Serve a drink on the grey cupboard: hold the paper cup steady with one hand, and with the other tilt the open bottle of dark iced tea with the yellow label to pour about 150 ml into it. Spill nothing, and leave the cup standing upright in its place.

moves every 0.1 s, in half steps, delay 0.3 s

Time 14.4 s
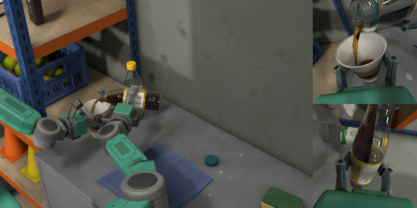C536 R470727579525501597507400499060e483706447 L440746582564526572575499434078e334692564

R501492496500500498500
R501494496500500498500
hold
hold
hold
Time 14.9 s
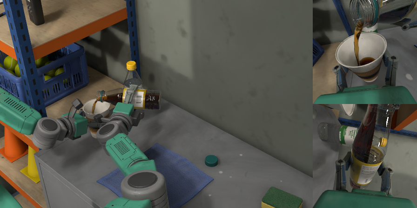C536 R470726579525500597506400499060e483706447 L440746582564526572575499434078e334692564

hold
hold
R499492496500500498500
hold
hold
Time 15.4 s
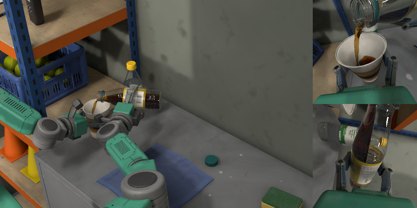C536 R470726579525501597505400499060e483706447 L440746581564526572575499434078e334692564

R499494494
hold
R499494496501500498500
R501496496
R499496496500500500500
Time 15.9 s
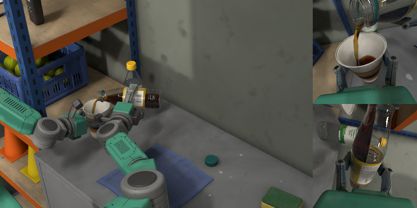C536 R470726579525501597504400500060e483705447 L440746581564526572575499434078e334692564

hold
R499494496
hold
hold
hold
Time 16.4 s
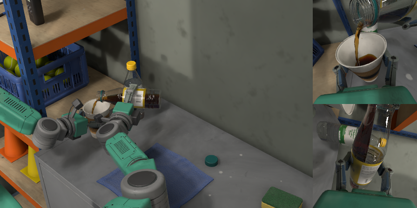C536 R470726579525500597503400500060e483705447 L440746581564526572575499434078e334692564

hold
hold
hold
R499494496500500498500
hold
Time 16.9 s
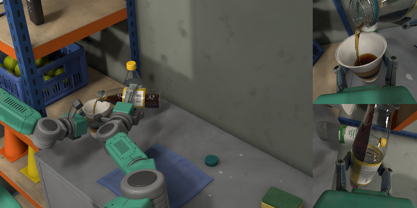C536 R470726579525500597503400500060e483705447 L440746581564526572575499434078e334692564

hold
hold
R501494494
R501500494501500504500
R501512496504500516500
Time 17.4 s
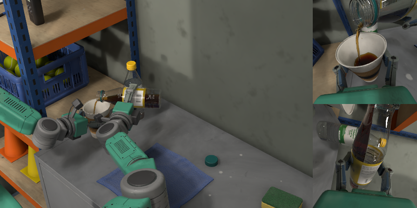C536 R470726579525501597503400500060e483705447 L440746581564526572575499434078e334692564

R501522496505500528500
R497522497504500534500
R497516497505500538500
R493508496506500540500
R493500496506500540500
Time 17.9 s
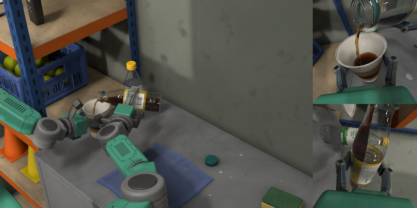C536 R470729579525502597513401498060e483708447 L440746581564526572575499434078e334692564

R491496496506500540500
R502496491505502538500
R522496482505504538500
R547496474505506538500
R570496465507506535500e537526466
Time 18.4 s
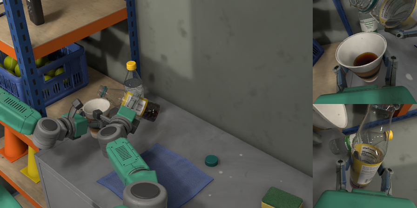C536 R469732579523506597547412495060e482713446 L440746581564526572575499434078e334692564

R582496457506506534500
R586496454506506532500
R586494456507504527500
R586496456506504525500
R588498456506504523500
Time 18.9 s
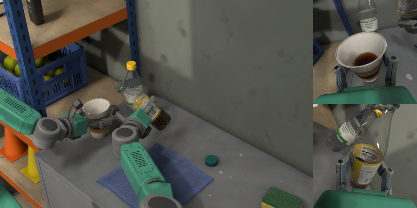C536 R480732574525510596571430489060e491718438 L440746582564526572575499434078e334692564

R584496457505504521500
R586496456505504521500
R586496456506504523500
R588498456506504523500
R588498456505504521500
